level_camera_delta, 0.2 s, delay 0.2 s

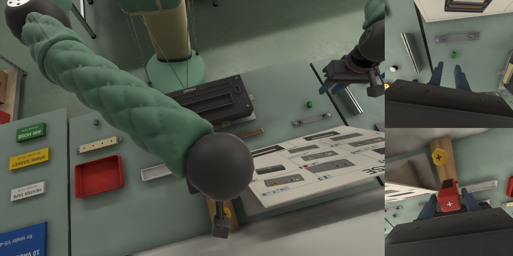R 14 462 39, 0 100 0, -97 0 -25, 60. L 392 563 321, 0 100 0, -100 0 7, 28. Camera 665, -8 94 34, 100 8 0

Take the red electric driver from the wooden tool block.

R498536500499501500500 L499499500
